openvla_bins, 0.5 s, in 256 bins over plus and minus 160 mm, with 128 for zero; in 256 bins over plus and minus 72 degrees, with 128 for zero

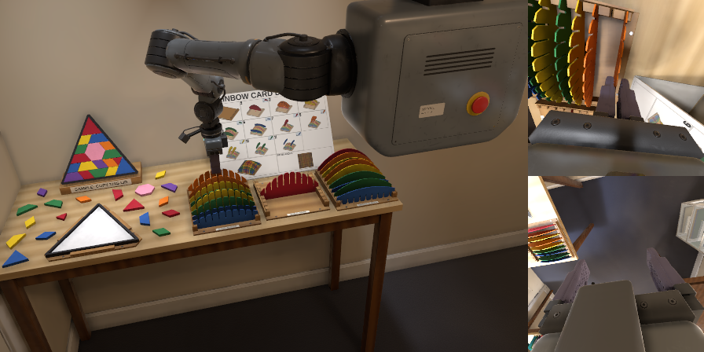R 647 -413 1424, 4 85 53, 97 -16 17, 94. L -157 -25 1473, 4 85 53, -21 -51 83, 10. Base. Camera 840, -4 -85 -53

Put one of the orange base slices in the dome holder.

128 128 128 128 128 128 255 128 134 132 128 128 128 28 128 128 128
